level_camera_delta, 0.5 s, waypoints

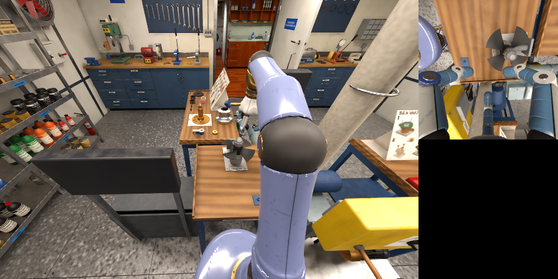R 158 368 489, 0 100 0, 54 0 84, 58, tips 0 -37 139, 32 18 138, -32 18 139. Base. Camera 682, 0 66 76, 100 0 0

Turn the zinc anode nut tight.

done
